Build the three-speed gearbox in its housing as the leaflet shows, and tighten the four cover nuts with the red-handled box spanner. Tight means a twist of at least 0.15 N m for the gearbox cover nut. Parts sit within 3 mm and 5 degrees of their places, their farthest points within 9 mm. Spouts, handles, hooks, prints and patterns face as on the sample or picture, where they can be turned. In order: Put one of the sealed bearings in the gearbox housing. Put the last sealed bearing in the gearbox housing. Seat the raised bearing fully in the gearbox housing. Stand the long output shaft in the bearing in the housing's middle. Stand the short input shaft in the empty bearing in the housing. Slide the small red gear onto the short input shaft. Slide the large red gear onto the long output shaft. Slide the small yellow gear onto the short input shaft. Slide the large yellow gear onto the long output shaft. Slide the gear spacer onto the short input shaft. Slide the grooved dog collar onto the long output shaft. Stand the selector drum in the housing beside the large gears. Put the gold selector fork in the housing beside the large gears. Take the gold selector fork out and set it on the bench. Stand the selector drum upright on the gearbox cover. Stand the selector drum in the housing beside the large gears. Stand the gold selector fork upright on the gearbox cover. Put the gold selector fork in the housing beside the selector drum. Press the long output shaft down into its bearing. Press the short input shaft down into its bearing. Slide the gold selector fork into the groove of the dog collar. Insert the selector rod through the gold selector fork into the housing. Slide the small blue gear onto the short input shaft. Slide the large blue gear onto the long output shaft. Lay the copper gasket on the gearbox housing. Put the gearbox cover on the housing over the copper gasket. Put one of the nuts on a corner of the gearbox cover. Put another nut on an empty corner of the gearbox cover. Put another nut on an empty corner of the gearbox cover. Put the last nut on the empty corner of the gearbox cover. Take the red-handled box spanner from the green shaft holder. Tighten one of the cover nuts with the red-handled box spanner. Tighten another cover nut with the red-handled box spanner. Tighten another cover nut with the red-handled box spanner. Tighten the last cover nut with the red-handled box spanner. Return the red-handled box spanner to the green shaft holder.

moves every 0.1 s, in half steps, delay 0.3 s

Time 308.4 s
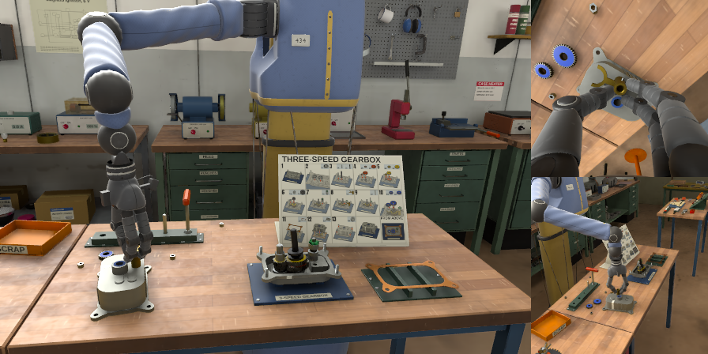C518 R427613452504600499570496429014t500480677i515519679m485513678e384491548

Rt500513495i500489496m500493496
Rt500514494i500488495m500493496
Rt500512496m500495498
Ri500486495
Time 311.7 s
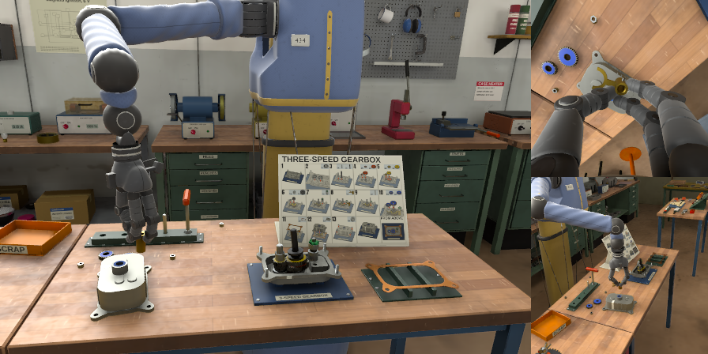C518 R433601451504600499574496433003t500484676i515519679m485500674e384485546

R595476500502474499500e552470452
R597476499502472499500e554484455
R600482500502472499500e557494456
R598484501502472499500
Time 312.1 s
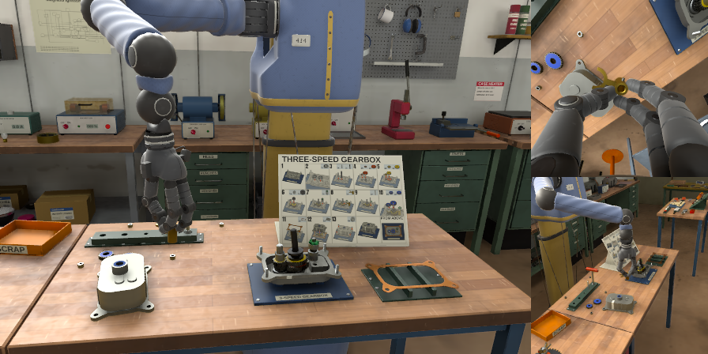C518 R453594449505600500584496446003t500484676i515519679m485500674e394474537

R600484504501472497500
R600486507502470499500e566468458
R598488508502470499500t500509497i500483494e570462457
R600486507502470499500
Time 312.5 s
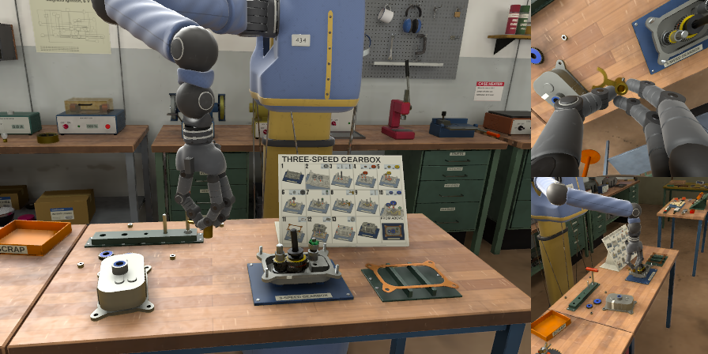C518 R474590448505600502594496465003t500484676i515519679m485500674e405470528

R599490513502472499500
R597494514502472499500
R598494515502474499500
R598496515502474499500e575500468
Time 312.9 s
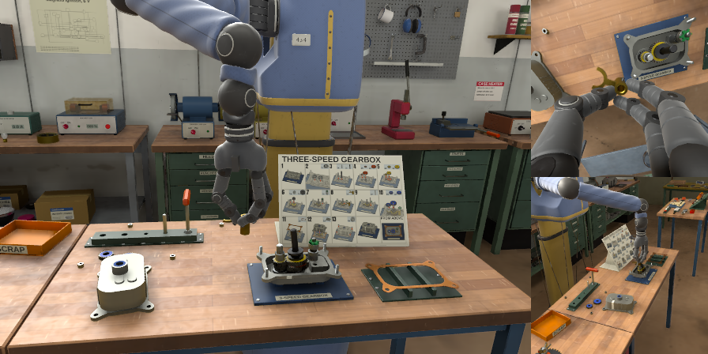C518 R495588449505600505599495487003t500484676i515519679m485500674e419465519

R598498520502476499500e574498471
R596502524502476499500e574506474
R595510529500478500500e570510476
R587522532500482500500
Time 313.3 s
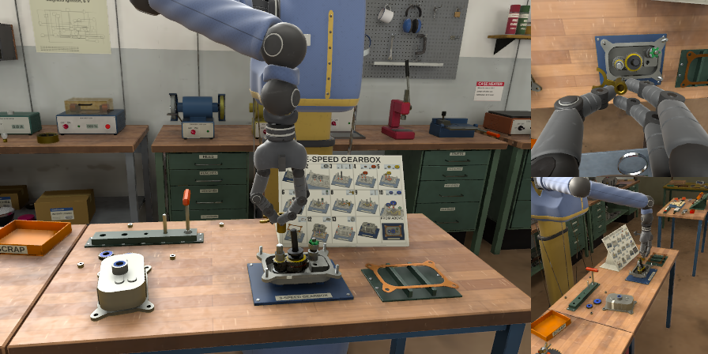C518 R516588452505600507600495507003t500484676i515518679m485500674e433464513

R567546533502486499500
R542568528502492499500
R519580519500496500500
R505578508
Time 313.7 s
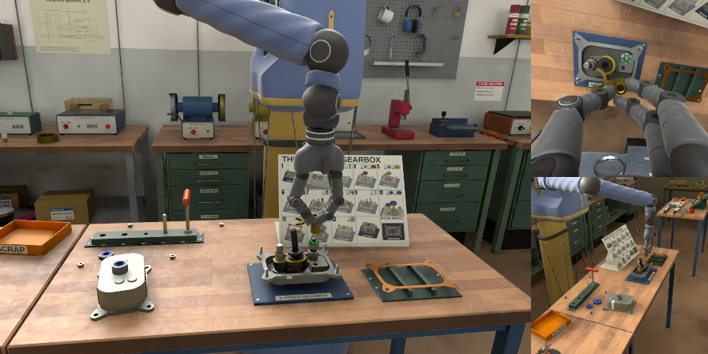C518 R536591458503600509597495523003t500484676i515518679m485500674e448465508

R501554502e513536499
R501526502e507516500
R502504503
hold
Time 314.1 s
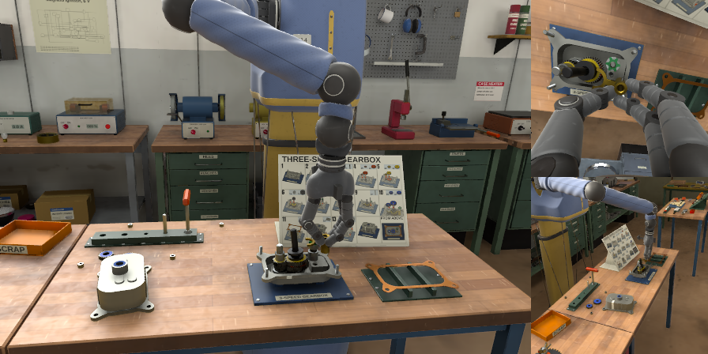C518 R541608462503599510596495527003t500484676i515518679m485500674e454476506

hold
hold
R503498501
hold
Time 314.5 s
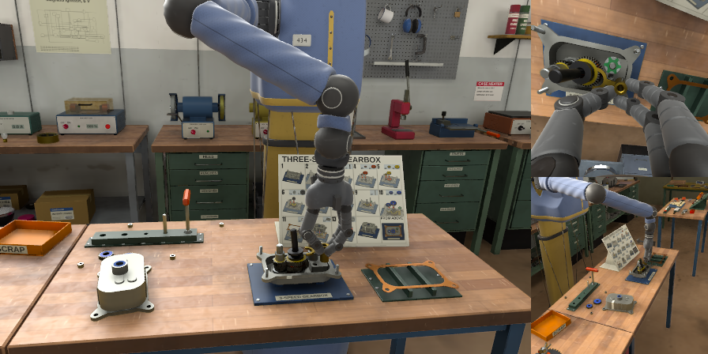C518 R541612462503600509596494527003t500484676i515518679m485500674e455478506

hold
hold
R502498503499496503500
R502500503499492503500
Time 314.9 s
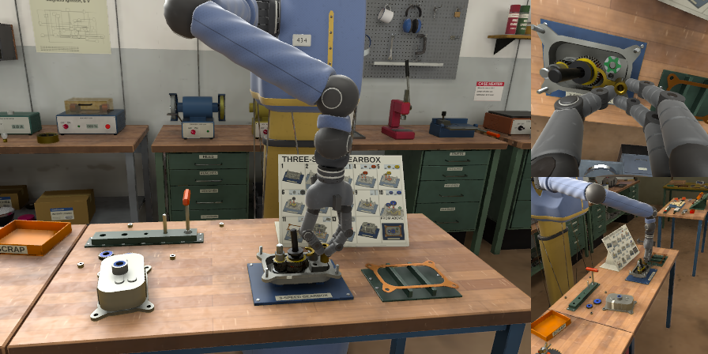C518 R541612461503600509596494527003t500484676i515518679m485500674e455478506

R504502502
R504504502
R502502503500498500500
hold
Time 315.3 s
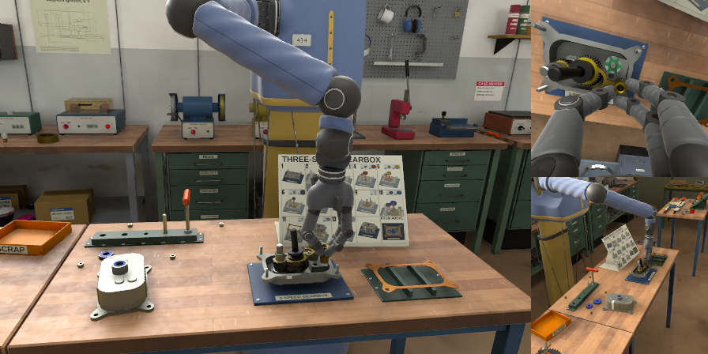C518 R541612462502600509595495530003t500484676i515518679m485500674e456478506

R501496502
hold
hold
hold
R502498503
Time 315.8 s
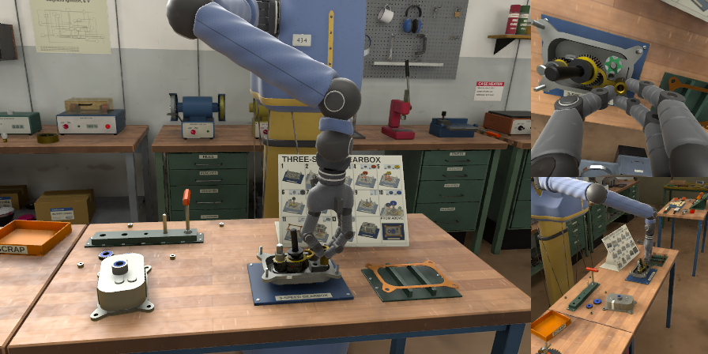C518 R541613461502600509595495531003t500484676i515518679m485500674e457478506

R502504503
R501508502
R501508502501502502500
R501506502
R501496502500500500500
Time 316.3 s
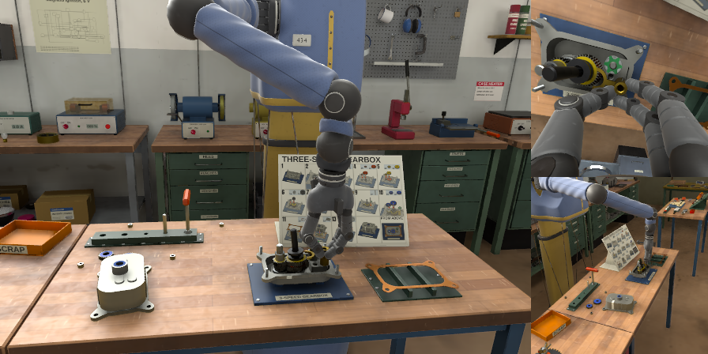C518 R542614462502600509595495531003t500484676i515518679m485500674e457479506

hold
hold
hold
R502496503
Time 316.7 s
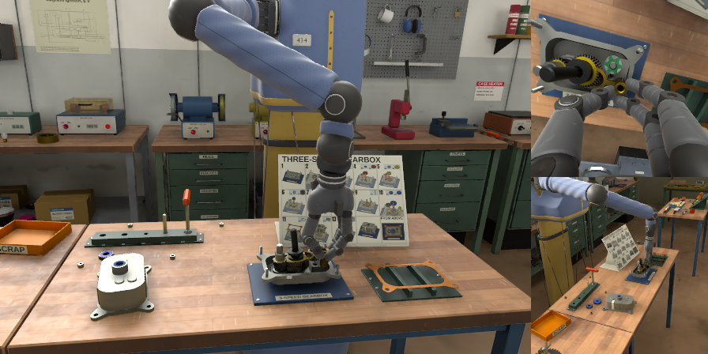C518 R542615461502599510595495531003t500484676i515518679m485500674e458480505

hold
Rt500506498i500490496
Rt500501500i500498500
Rt500499500i500501500m500501500
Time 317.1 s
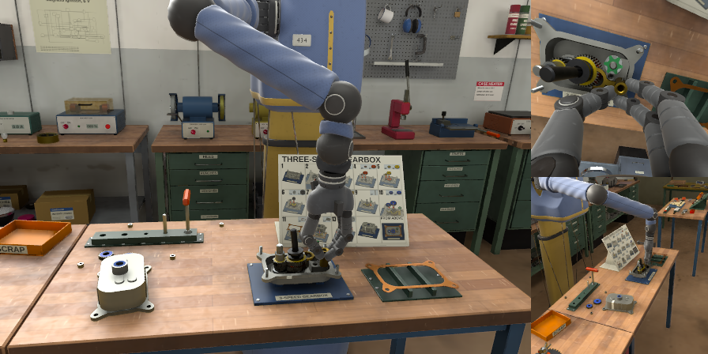C518 R542615461502600510595495531003t500484676i515518679m485500674e457480506

Rt500498500i500502500m500503500
Rt500496499i500503499m500505500
Rt500494499i500505499m500511501
Rt500493500i500506499m500517503
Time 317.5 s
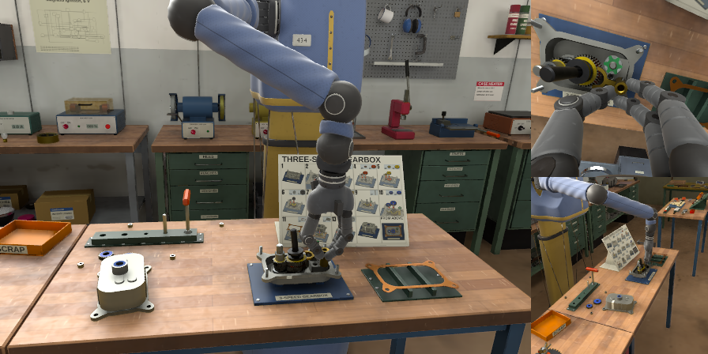C518 R542615461502600510595495531006t500482677i515520679m485500674e457480506

Rt500496501i500503500m500516504
Ri500499500m500512503
hold
Rm500504501
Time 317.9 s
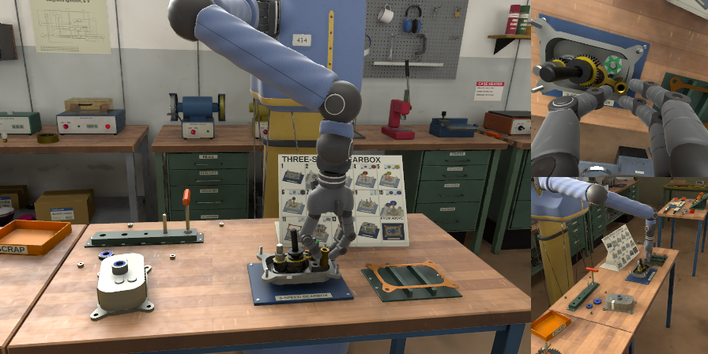C518 R542615461502600510595495531021t500476676i515526678m485514676e457480506

Rm500502500
hold
Rm500501500
hold
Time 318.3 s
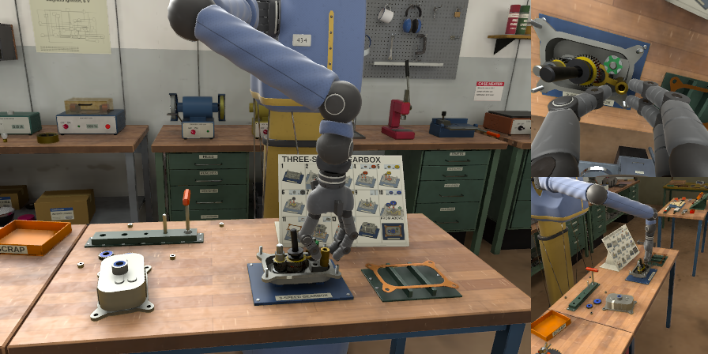C518 R542615461502600510595495531026t500475677i515524678m485522678e457480506

R501494502
R501490502
R502484503
R502480503
R502474503
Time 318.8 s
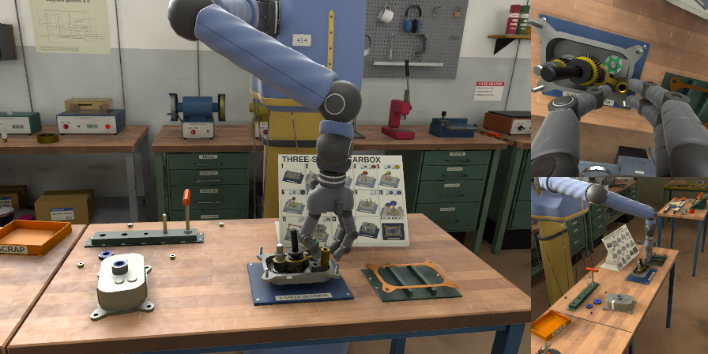C518 R541614461502600510595495531026t500475677i515524678m485523678e457480506

R502472503
R502474503
R501480502
hold
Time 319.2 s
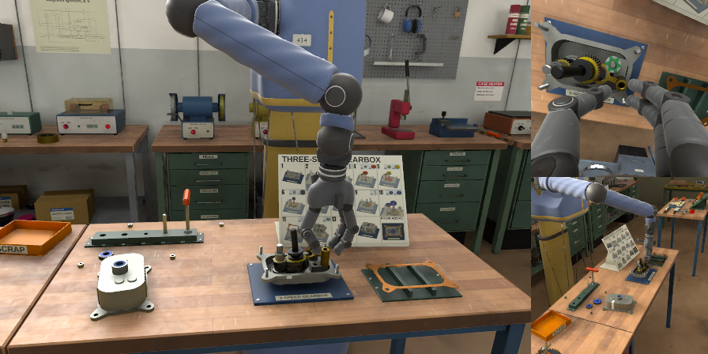C518 R542610462502600510595495531026t500475677i515524678m485523678e456477506

hold
hold
hold
hold
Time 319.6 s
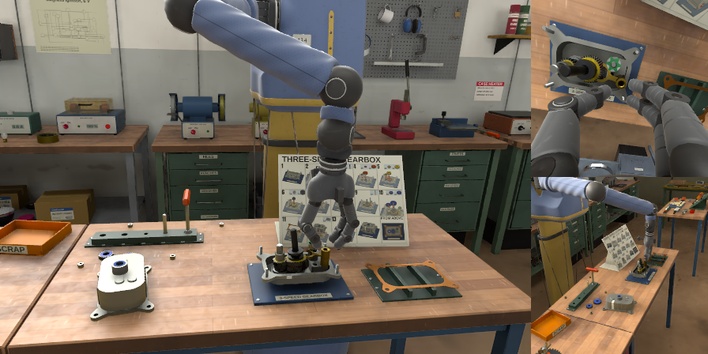C518 R541607462502600510595495531026t500475677i515524678m485523678e455475506

R499464503
R491434501497500499500
R451420491493500497500e438450514
R407428481491500494500e402454530
R389444479491500494500e392468536
R401468483494500494500e416484533
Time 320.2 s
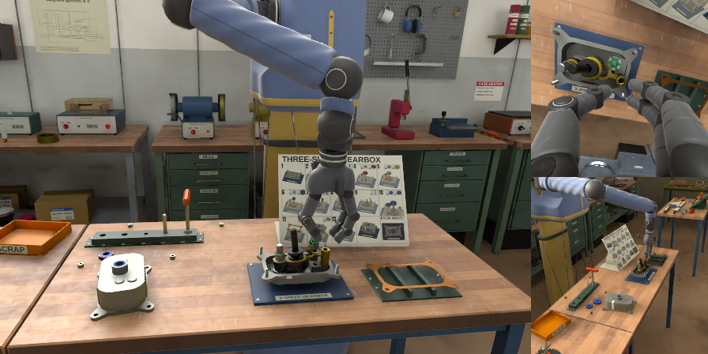C518 R541601461502600509595495531026t500475677i515524678m485523678e453472506

R443486485e453494519
R481510496e484512505
hold
hold
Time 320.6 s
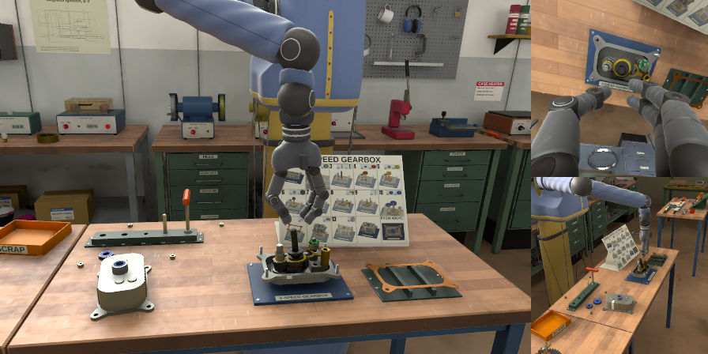C518 R520589456506600502595493531026t500475677i515524678m485523678e432463513

R502496503498500501500
hold
hold
hold
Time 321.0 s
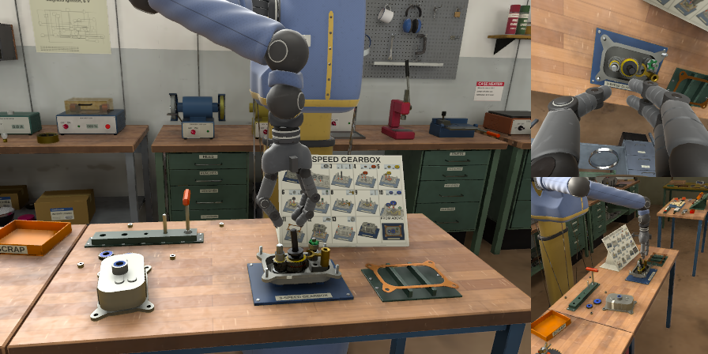C518 R517591455507600503595493531026t500475677i515524678m485523678e430464514

hold
hold
R506498501
R504498502
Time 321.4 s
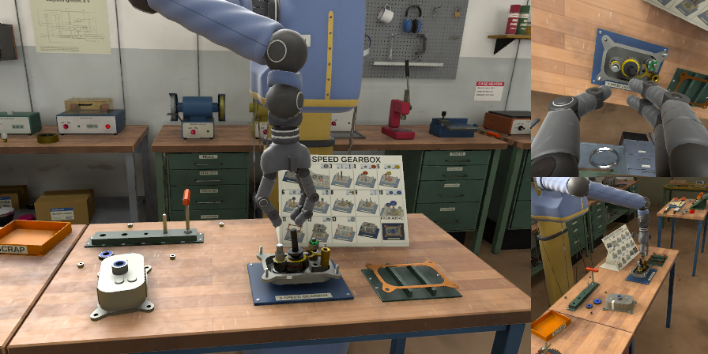C518 R517591456507600502595493531026t500475677i515524678m485523678e430464514

hold
hold
Rt500504500i500499501m500499501
Rt500520501i500496505m500500505
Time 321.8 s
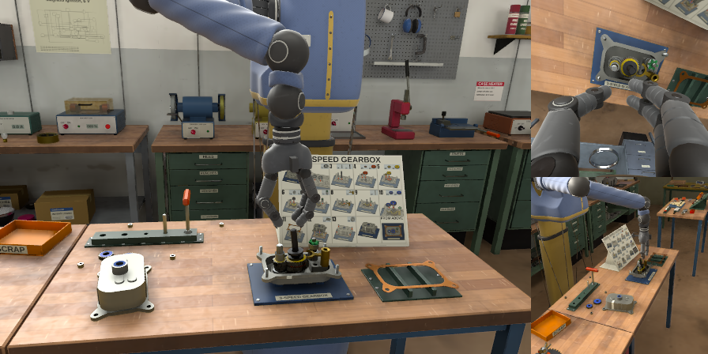C518 R517591456506600502595493531026t500475677i515524678m485523678e430464514

Rt500545497i500492509m500499509
Rt500563484i500492509m500492509
Rt500553480i500491505m500489505
Rt500531484i500492501
Rt500528480i500490499m500489500
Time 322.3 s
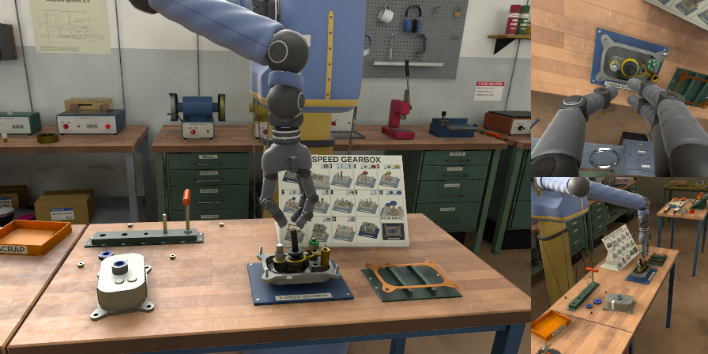C518 R517591456506600502595493531007t500494679i515522684m485525683e430464514

Rt500523483i500491500m500490500
Ri500491500m500490500
R500500507t500519485m500490499
R494504516t500521483i500487498m500488499
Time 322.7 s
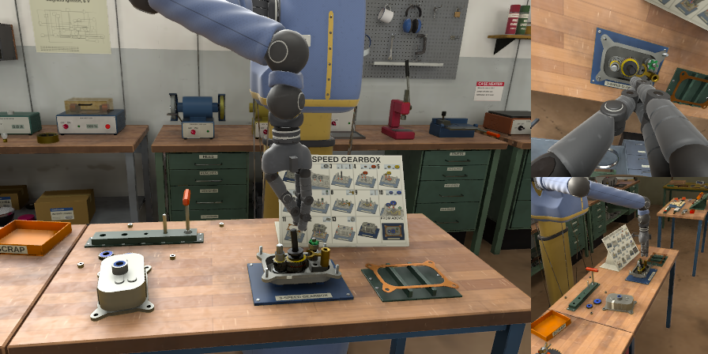C518 R517591456506600502595493531000t500524675i515529691m485529691e430464514

R491508520t500523481i500486499m500484498
R494508516t500524480m500483498
R499506510t500523481i500491499m500486498
R502502506t500522481i500491499m500488499
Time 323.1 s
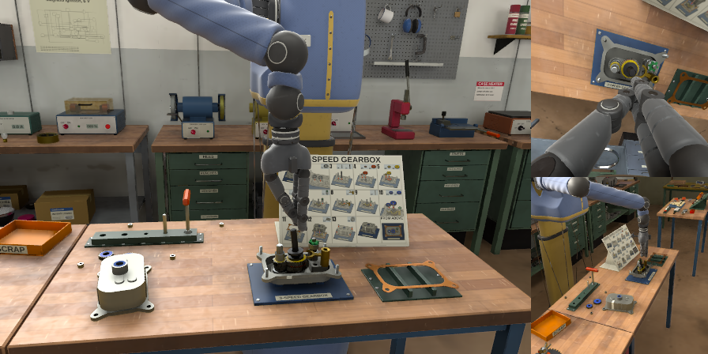C518 R517592457506600502595493531000t500522676i515529692m485530692e429464515

Rt500523480
Rt500524479i500492499m500490499
Rt500523479m500489499
Rt500524477
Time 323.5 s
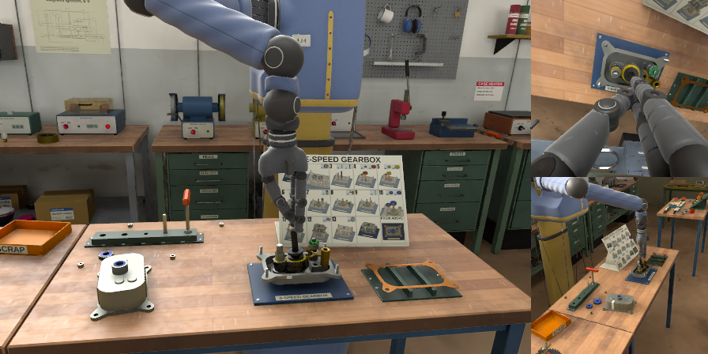C518 R515594459506600502595493531000t500523675i515529692m485529692e427466515

Rt500520481i500493500
R501496502t500522479m500488499
Rt500522478
Rt500519481
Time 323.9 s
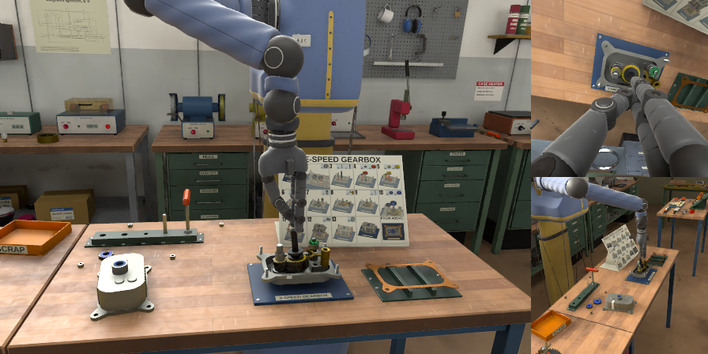C518 R515594459506600502595493531000t500523673i515529692m485530692e427466515

Rt500521480i500492499
Rt500522479
R502498503t500522480m500489499
R502502503t500522479i500495500
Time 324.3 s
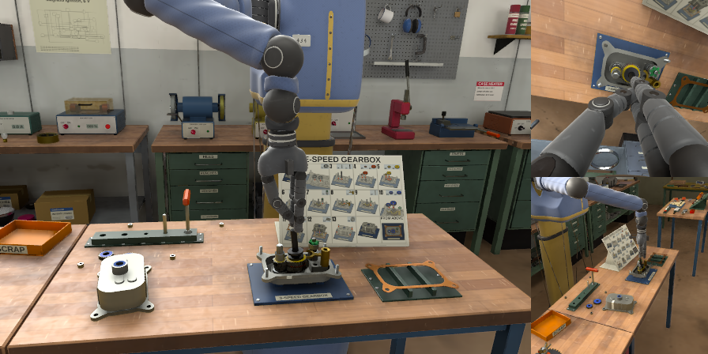C518 R515594459506600502595493531000t500522673i515529692m485528692e427466515

R502506503t500521480
R501508502t500522479m500488499
R501510502501500497500t500522480i500492499
R502508503t500523479
R500506504t500522480m500490499
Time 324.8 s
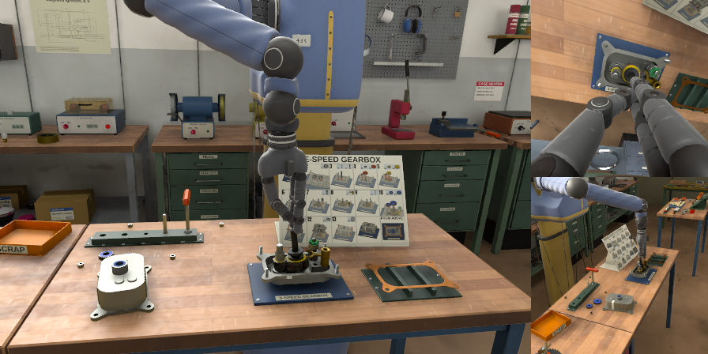C518 R515594459506600502595493531000t500522672i515529692m485528692e427466515

R501496502i500492499
R501496502i500490499
Rt500523480i500492499m500489499
Rt500522480i500494500
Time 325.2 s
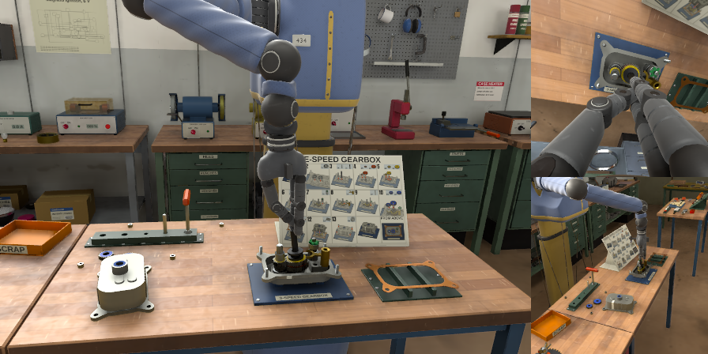C518 R516596459508600503595491531000t500522672i515528692m485528692e426467516

Rt500523480
Rt500522480
R502498503499500503500
R502500503498500504500
R504500502t500523480
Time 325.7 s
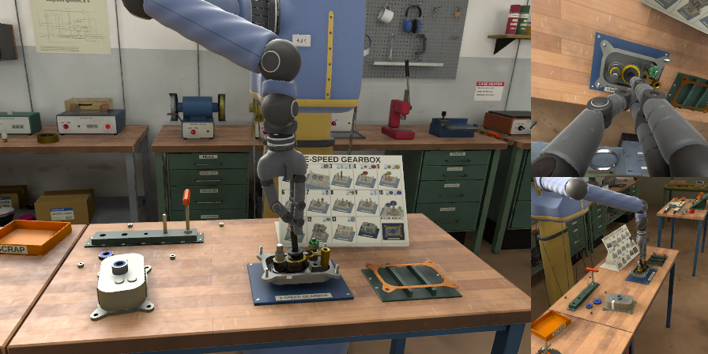C518 R515595459508600503595492531000t500522672i515528692m485528692e426467516

R506500501499500503500t500522481
R507502500t500523480i500492499
R509502499t500522480i500493499
R509502499i500492499
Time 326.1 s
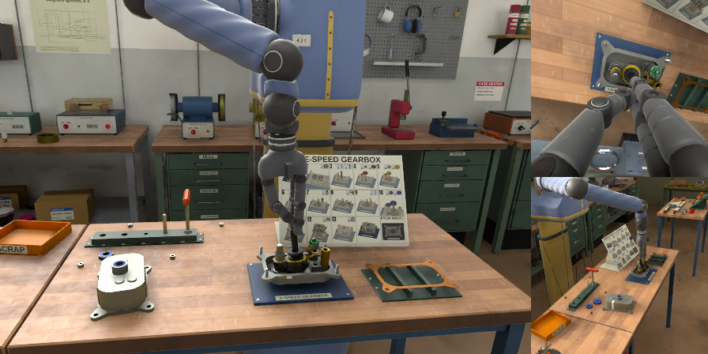C518 R516595459507600502595493531000t500522672i515529692m485528692e427467515

R509502499i500492499
R507502500i500490499
R507504500i500487499
R509504499i500485498
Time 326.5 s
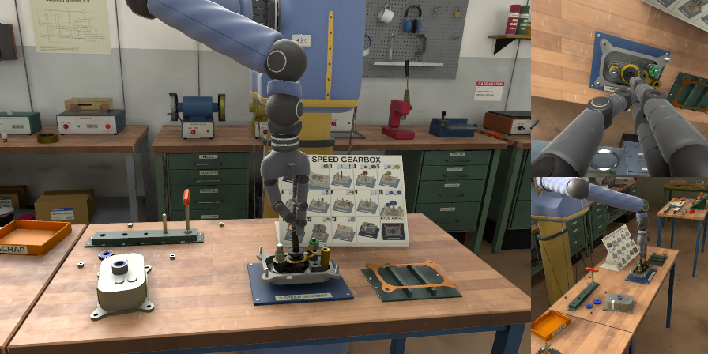C518 R517595458506600502595494531000t500522672i515528691m485528692e429467514

Ri500480497
R506504501t500523479i500478497
Rt500522480i500486498
Rt500523479i500489499
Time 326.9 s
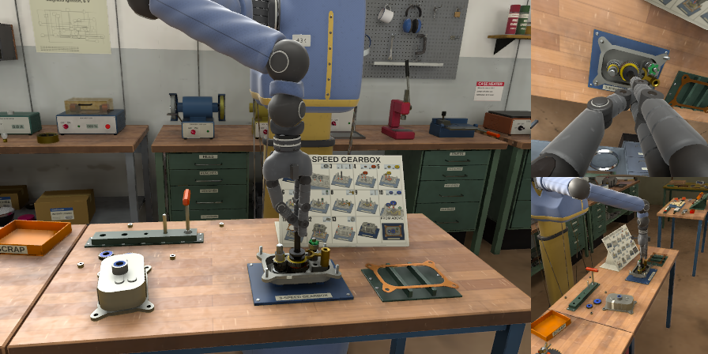C518 R518596458506600502595493531000t500522672i515528692m485528692e430467514

Rt500522480i500490499
Rt500522479i500489499
Rt500522480i500486498
Rt500522479i500483498
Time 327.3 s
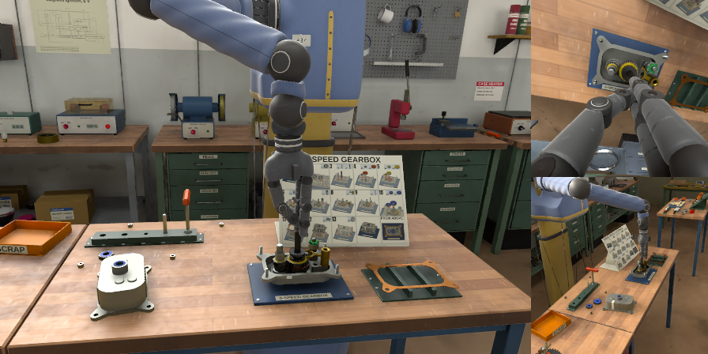C518 R519596457506600502595493531000t500522672i515527692m485527692e431468514

Rt500522480i500481497
Ri500480496
R502504503i500478496
Rt500522479i500480496
R504508502t500522480i500492499
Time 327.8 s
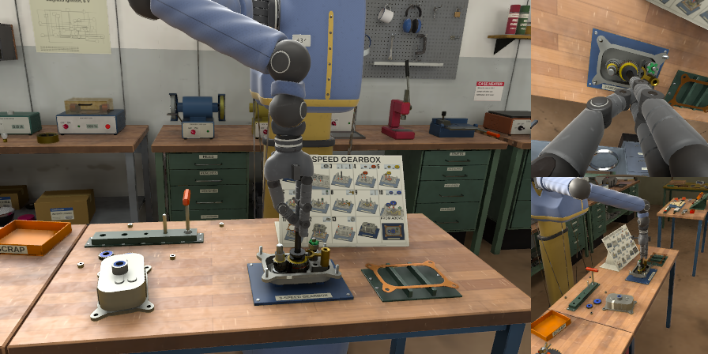C518 R519596457506600502595493531000t500522672i515527692m485528692e431468514

R504512502t500522479i500495500
R502516503t500521480i500494500
R502522503t500522480i500490499
R499524503t500521481i500484498
